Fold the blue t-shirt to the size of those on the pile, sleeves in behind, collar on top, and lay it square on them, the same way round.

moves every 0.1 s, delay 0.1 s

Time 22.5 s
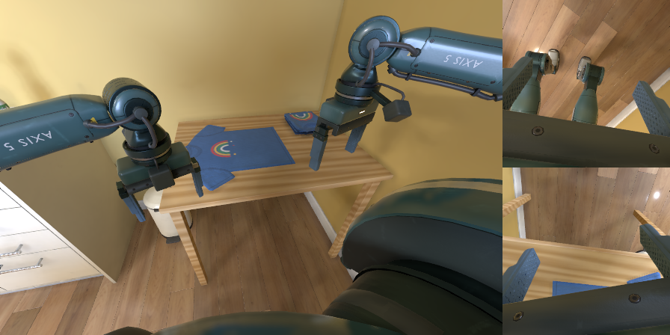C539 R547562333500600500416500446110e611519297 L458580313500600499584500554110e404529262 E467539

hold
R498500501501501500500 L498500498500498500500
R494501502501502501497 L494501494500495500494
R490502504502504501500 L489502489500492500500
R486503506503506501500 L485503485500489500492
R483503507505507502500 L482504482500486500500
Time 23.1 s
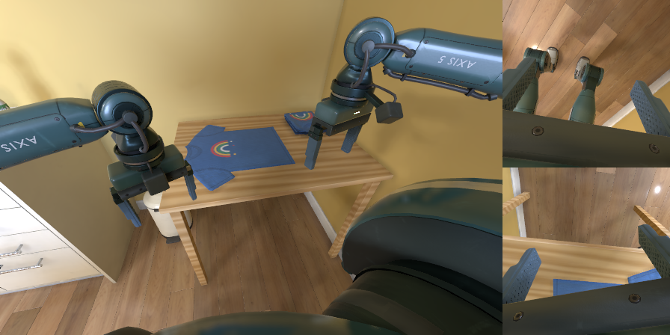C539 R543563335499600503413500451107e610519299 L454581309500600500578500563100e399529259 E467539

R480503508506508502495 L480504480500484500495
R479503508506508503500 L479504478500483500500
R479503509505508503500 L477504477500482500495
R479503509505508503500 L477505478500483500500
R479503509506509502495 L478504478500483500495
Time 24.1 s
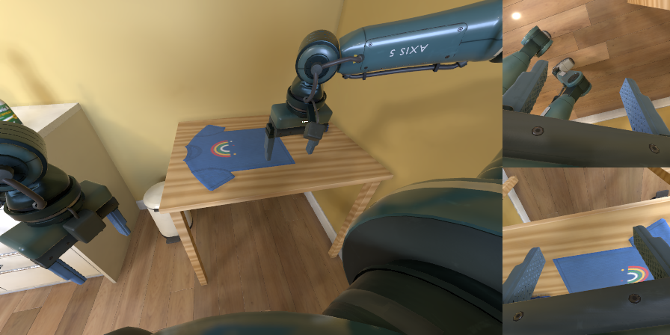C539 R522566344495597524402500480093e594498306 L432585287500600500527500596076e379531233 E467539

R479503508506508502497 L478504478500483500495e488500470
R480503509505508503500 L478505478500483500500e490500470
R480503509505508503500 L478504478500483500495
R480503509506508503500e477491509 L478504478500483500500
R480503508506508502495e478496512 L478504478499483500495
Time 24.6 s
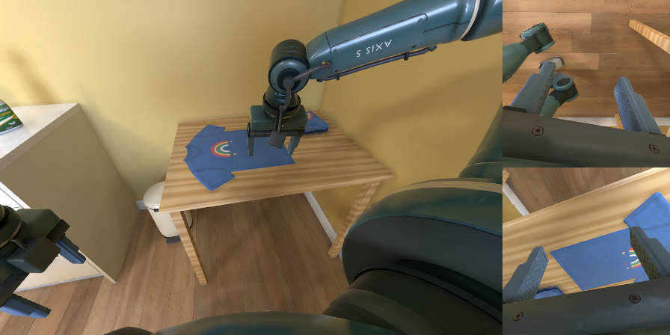C539 R511567349496594535400497495090e581491310 L420587275500600501496499600066e374533216 E467539

R480503508505508502500e480501514 L478504478499483500500
R480504509505509503500e480504514 L478504477500482500495
R480503509506509503500e480505514 L478504478500482500500
R480502508506508502496e480505514 L479504478500483500496
R481503508505507502500e480506514 L479504479500484500500
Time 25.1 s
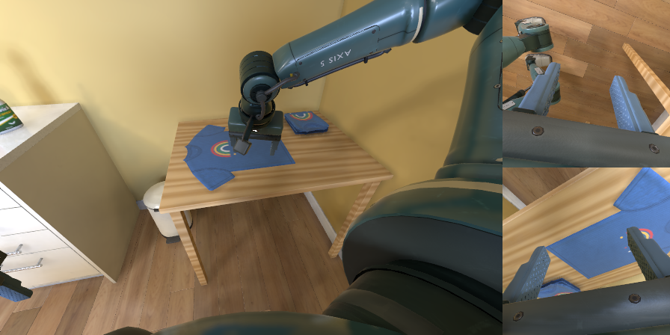C539 R501569353498590544401493510081e570492317 L409589263500600500465500594052e372535198 E467539

R483503508505507502500e482508513 L481504480500485500500
R486502507504506502500e486507511 L484503484500488500500
R489501505503505502500e489506508 L488503488499491500500
R494501503502503501500e494504505 L493502493499494500500
hold
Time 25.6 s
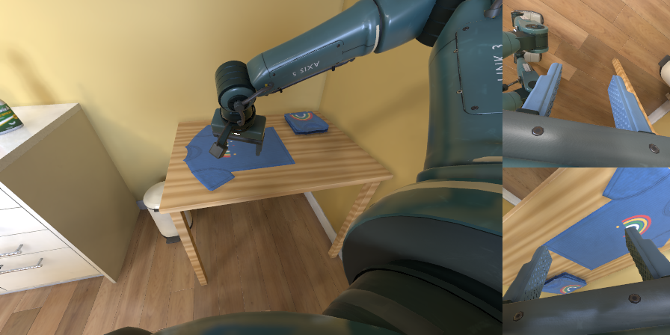C539 R494570356501587550402490519081e563495322 L402591256500600500447500585052e373536187 E467539

R500500500
hold
hold
B502498498
B507494494
B515489488
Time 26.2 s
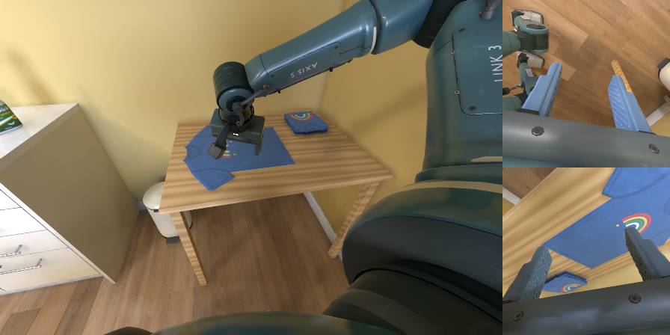C538 R494570356501586550402490519081e563495323 L402591256500600500446500584052e373536187 E467539

B523483482
L500500501 B530477475
B535471471
B540467466
B543464464
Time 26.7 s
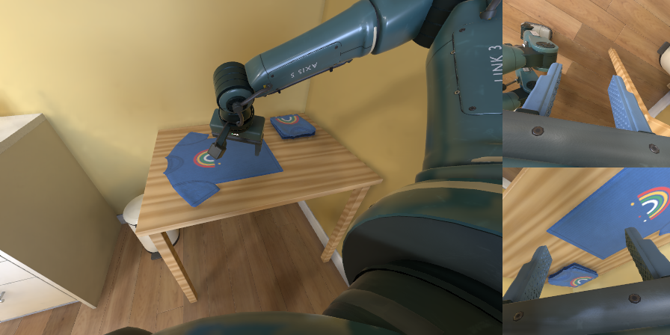C539 R494570356501587550402490519081e563495322 L402591256500600500446500584052e373536187 E467539

B546462461
B547461460
R500500500 B547461459
B546461460
B545463462
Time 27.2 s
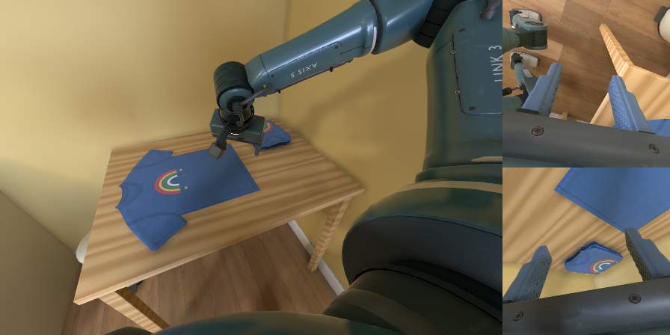C539 R494570356501587550402490519081e563495322 L402591256500600500446501584052e373536187 E467539

B542466465
B537470468
B532474473
B526479478
B519485484
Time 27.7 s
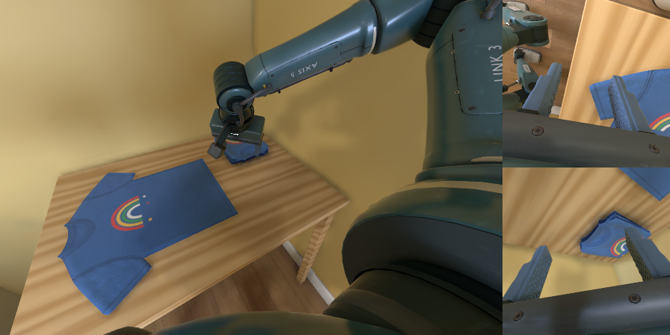C539 R494570356500587550402490519081e563495322 L402591255500600499446501584052e373536187 E467539

B511491490
hold
hold
hold
hold
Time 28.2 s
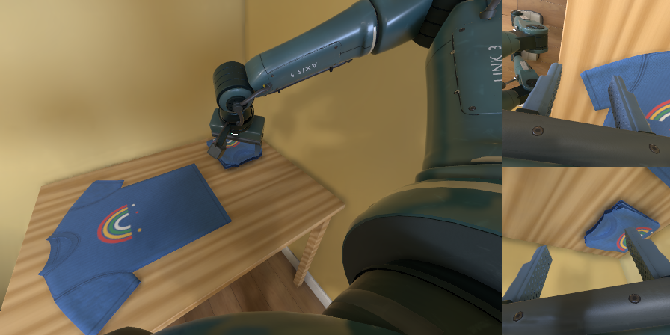C539 R494570356501587550402490519081e563495323 L402591256500600500446500584052e373536187 E467539

hold
E504502
E524511
E555525
E585538
E599544
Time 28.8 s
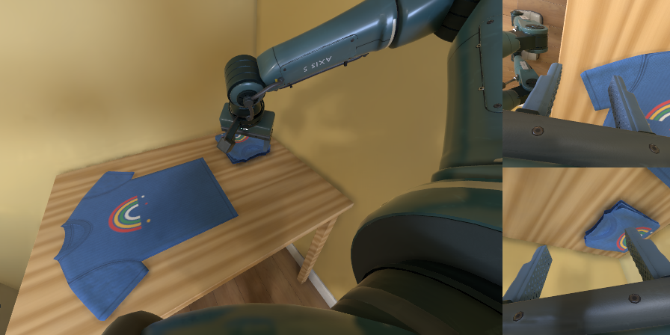C542 R510569357507587550405490531081e574494315 L406590268500600500457500590052e369535203 E474542

E591540
E563528
hold
hold
hold
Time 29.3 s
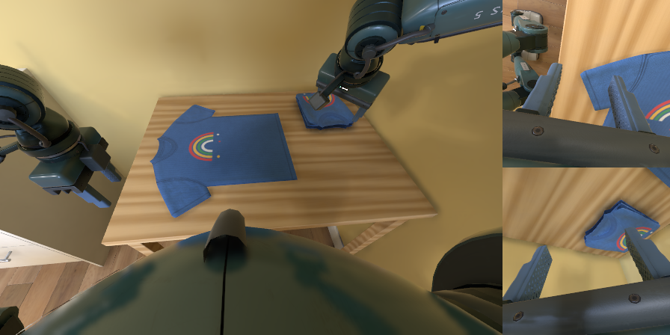C551 R556565347524587544423490563081e601490284 L427586302500600500493500600052e369531255 E496552

hold
hold
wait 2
B508500500
B522500500
B539500500
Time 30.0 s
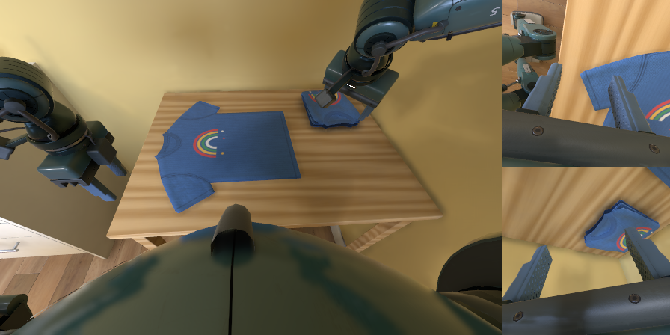C551 R557564346525586544424489564081e601490286 L428586303500600500494500600052e369531258 E496552

B550500500
B553500500
B549500500
B537500500
B521500500
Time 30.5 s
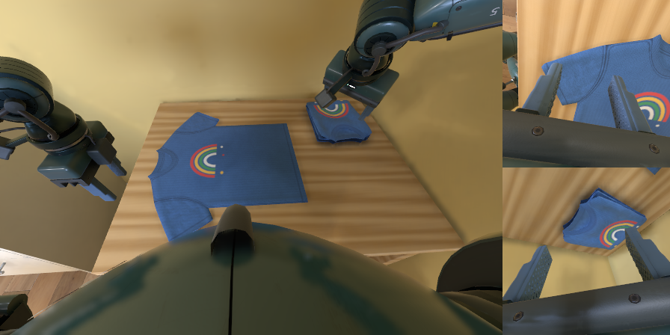C552 R557565346525587543424490564081e601490284 L428586302500600499494501600052e369531257 E496552

hold
hold
hold
hold
hold
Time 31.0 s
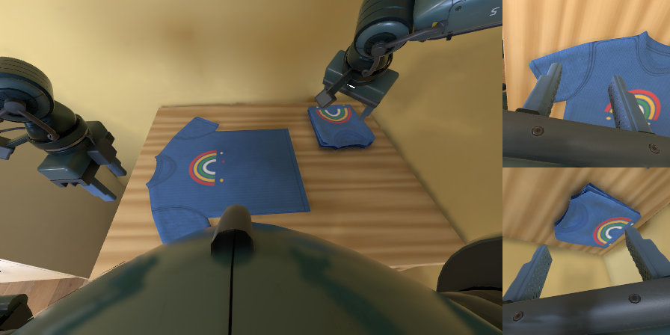C551 R557565346525587544424490564081e601490283 L428586302500600500494500600052e369531256 E496552

hold
B500500501
B500500510
B500500526
B500500544
B500500558
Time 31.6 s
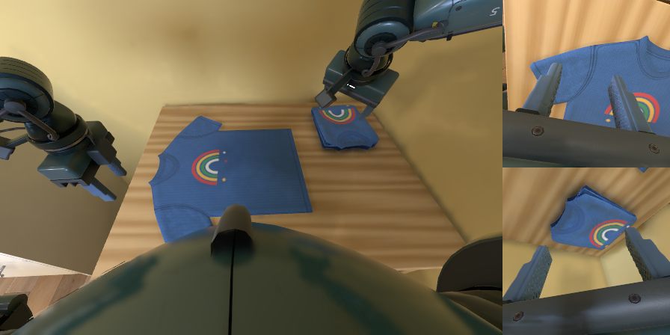C551 R557565346524587544424490564081e600490285 L428586302500600500494500600052e369531253 E496552

B500500566
B500500570
B500500567
B500500558
B500500546
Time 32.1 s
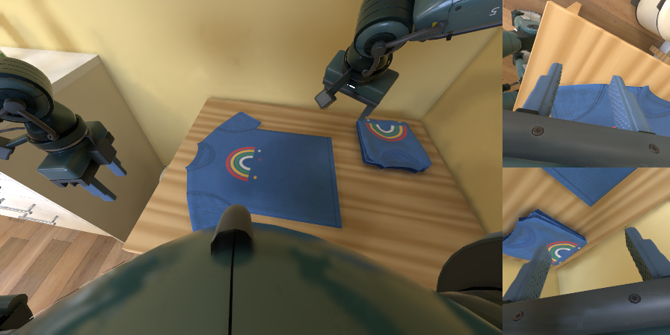C551 R557565346525587543424490564081e600490285 L428586302500600500494500600052e369531253 E496552

B500500530
hold
hold
hold
hold
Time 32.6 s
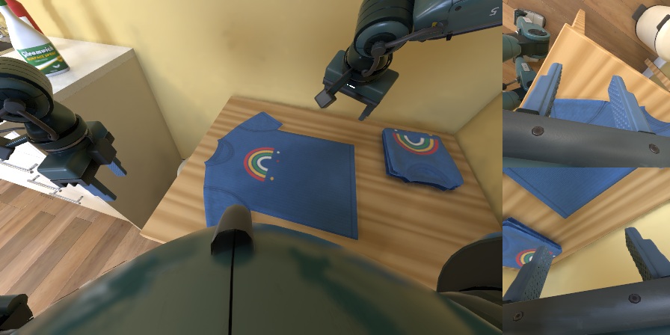C551 R557565346525587543424490564081e601490283 L428586302500600500494500600052e369531256 E496552

hold
hold
R502500500
R506499500500502501500
R511497501501503502500
R516495501502504503500e510500489
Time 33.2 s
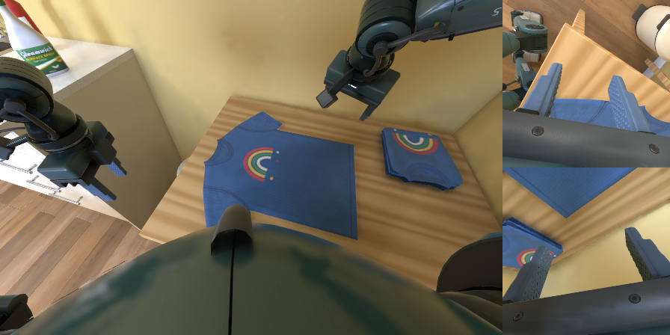C551 R559565346524587543425489565081e603491282 L428586302500600500494500600052e369531256 E496552

R520495501502506504500e513500485
R525494500502507505500e516502482
R529495499502508506500e520505478
R531496497503509508500e523508475
R531498495503510509500e525512473
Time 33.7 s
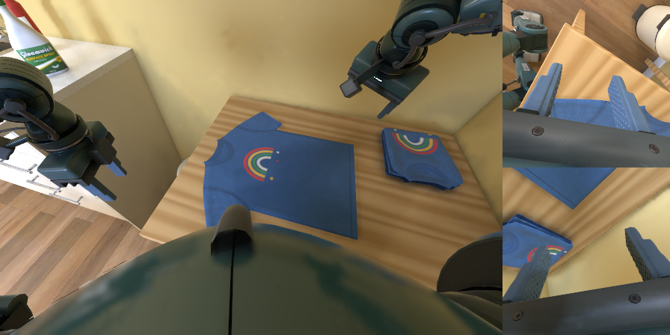C551 R571562346522587544434480572081e613493271 L428586302500600500494500600052e369531256 E496552

R531499494503510511500e526516471
R530503493503510513500e527521469
R526506492503510515500e526526469
R521510492503509516500e525532471
R515514492503509518500e523538473
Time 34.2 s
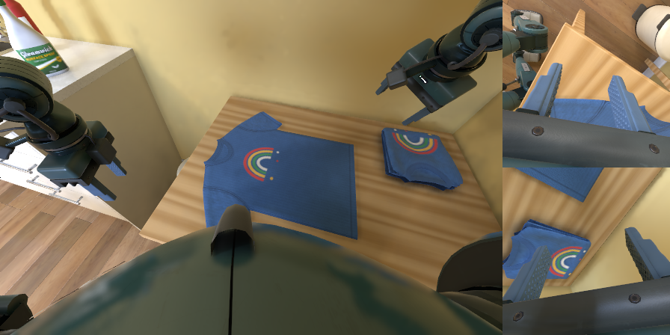C551 R586563342509588546455462581081e626505256 L428586302500600500494500600052e369531256 E496552

R509517493502509519500e520541476
R504519495501509520500e516548482
R500521497499509520500e512549487
R497523499497510518500e508548494
R494525500494510517500e502548501
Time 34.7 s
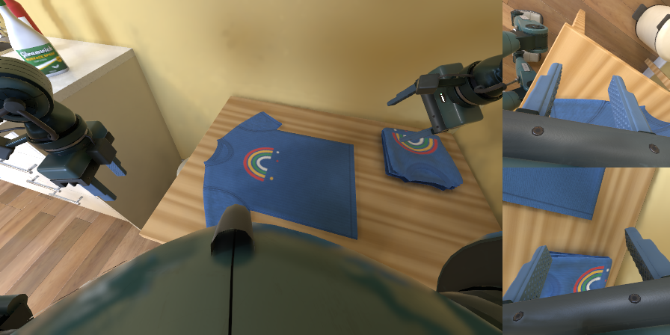C551 R589573340485586548484450585081e634530247 L428586302500600500494500600052e369531256 E496552

R490525502491509515500e499544510
R486526503489508513500e495542516
R479524505488507512500e491540523
R473524505487505510500e488536527
R469519505487503507500e486527531
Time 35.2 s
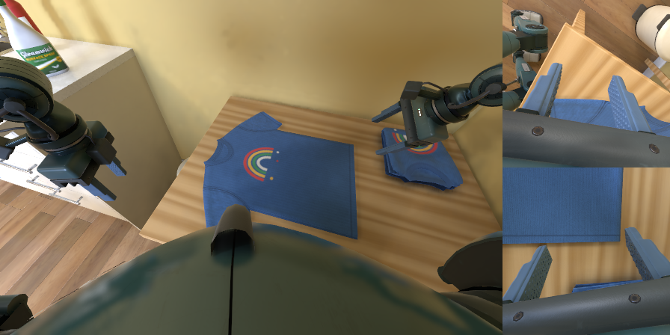C551 R581587341469588536508465593081e631551256 L428586302500600500494500600052e369531256 E496552

R464515506487500505500e483522536
R461510506488498503500e480518538
R460506506489497500500e478513539
R461503505490496497500e478504539
R463500504492495495500e477499538
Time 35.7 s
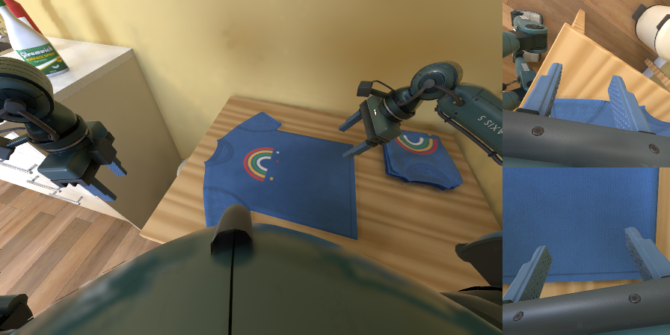C551 R562593344464592516508486599081e620559276 L428586302500600500494500600052e369531256 E496552

R466497504493495494500e476495536
R470494503494496492500e476491534
R473492503495496491500e476488532
R477491503496496490500e477486528
R481491503498497490500e479484524
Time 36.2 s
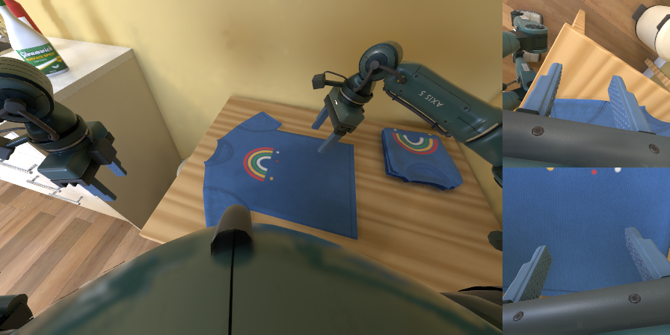C551 R546590346477597502499498600081e608554294 L428586302500600500494500600052e369531256 E496552

R485491503499497490500e480484521
R488491502499498491500e482484518
R490491502500498491500e484484515
R492491502500499492500e487488511
R495493502500499494500e490490508
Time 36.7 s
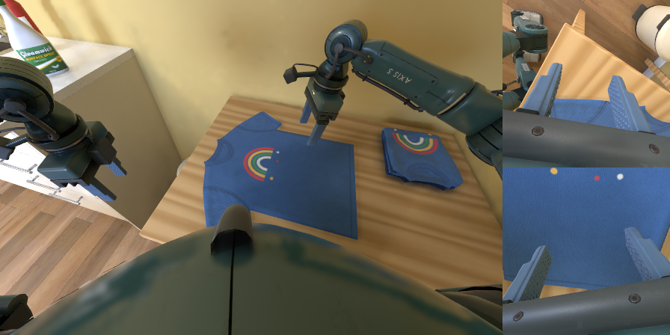C551 R539585347494600500494500600081e599546302 L428586302500600500494500600052e369531256 E496552

R497495502500500496500e492493506
R498497501501500497500e495494504
R499498500
hold
hold
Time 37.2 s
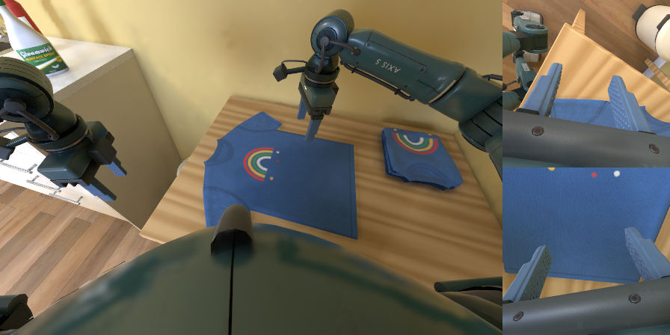C551 R537583348500600500494500600081e597543304 L428586302500600500494500600052e369531256 E496552

hold
B500500499
B500500491
B500500475
B500500458
B500500443
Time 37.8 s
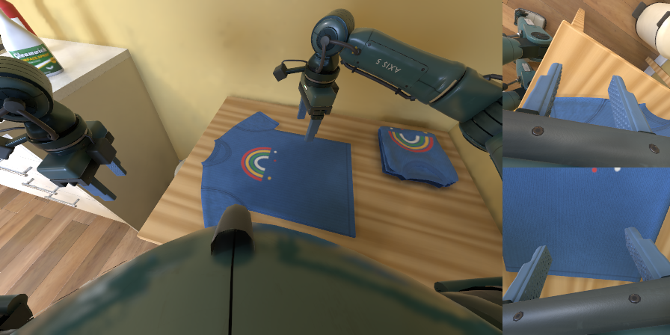C551 R537583348500600500494500600081e599543302 L428586302500600500494500600052e370531258 E496552

B500500434
B500500431
B500500434
B500500441
B500500453
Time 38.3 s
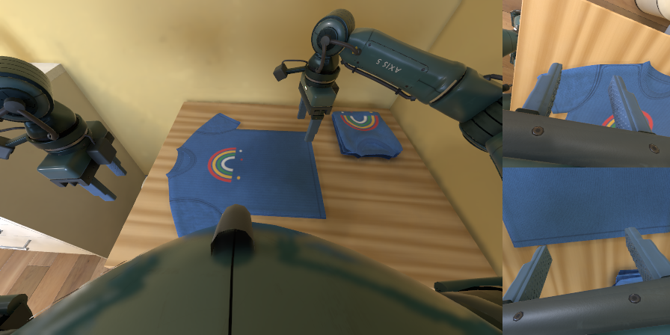C551 R537583348500600500494500600081e599543302 L428586302500600499494501600052e370531258 E496552

R499500500 B500500469
B500500486
hold
hold
hold
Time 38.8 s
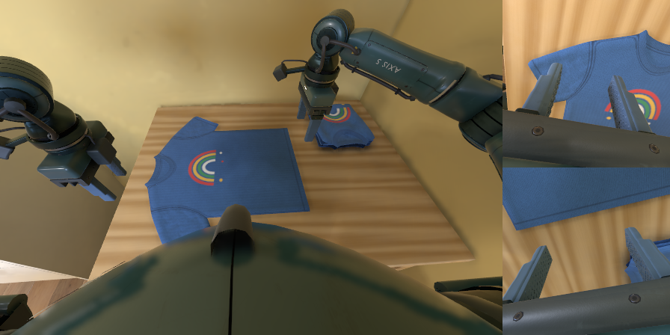C551 R537583348500600500494500600081e597543304 L428586302500600500494500600052e369531256 E496552

hold
R500503503 L500503506
R499507506500500500496 L499506514
R499511510 L499510523
R499514513500500500496 L499512529
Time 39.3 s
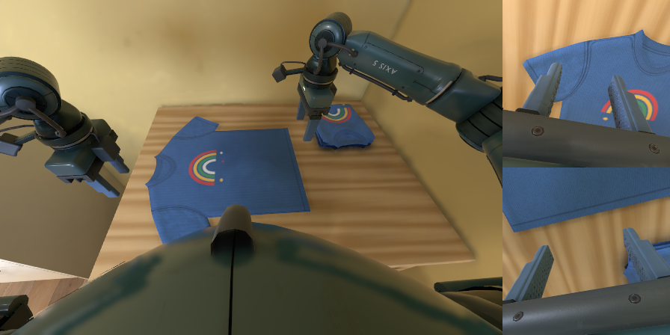C551 R537586350500600500494500600077e596544305 L428588307500600499494501600052e371532259 E496552

R499516515 L499514535
R499518516500500500496 L499516538
R499519517 L499517540
R499519517500500500497 L499517540
R499519517 L499517540e516504525
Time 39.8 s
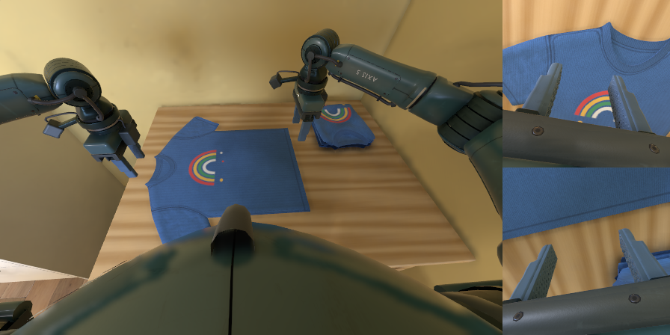C551 R537595359500600500494500600066e591547307 L427596327500600499494501600052e377535272 E496552

R499518518500500500496 L499517540e517503525
R498518517 L499516540
R498519517501500500496 L499516540
R499519517 L499517539
R499518518500500500497 L499517539
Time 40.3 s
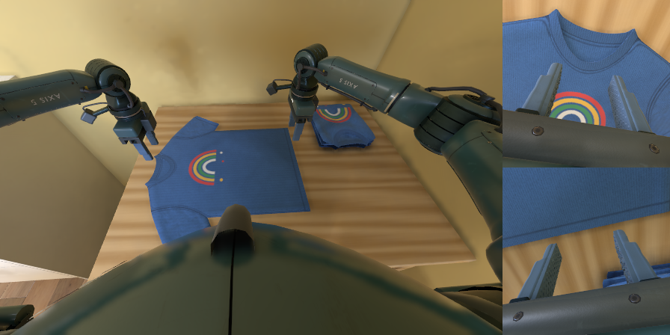C551 R536604368500600500494500600058e584550309 L426605347500600499494501600052e388537285 E496552

R499518518 L499517540
R498519517500500500497 L499516540
R499517515 L499515537
R499515514 L499513533
R499512511 L499511526
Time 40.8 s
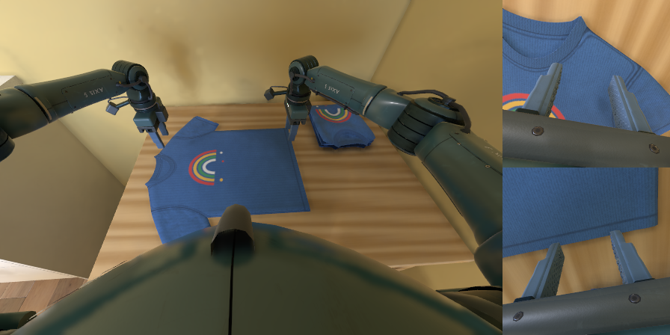C551 R536613376500600499494501600052e574553312 L426613367500600499494501600052e404543297 E496552

R499509508 L500507519
R500504504 L500504510501500500500
R500501502501500500497
R500500500501500500497
R500500500500500500500
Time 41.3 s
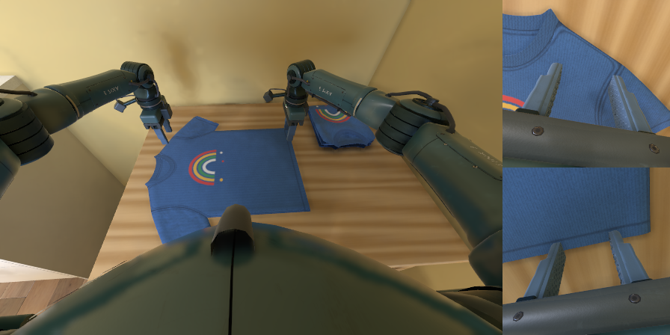C551 R535615378500600500494500600049e571553312 L425615372500600500494500600052e410545300 E496552

hold
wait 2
R500500500
R500502500 L501502500
R500505499 L501505499
R500506499 L501506499
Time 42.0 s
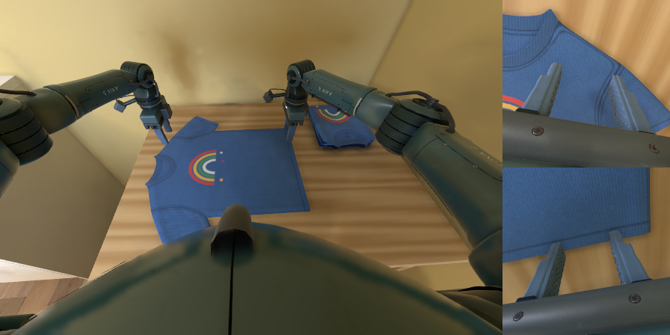C551 R535616378500600500494500600049e571554312 L426616372500600500494500600052e410545300 E496552

R501506499 L501506499
R500506499 L501506499
R500506499 L501506498
R500506499 L501506499
R501506499 L500506499
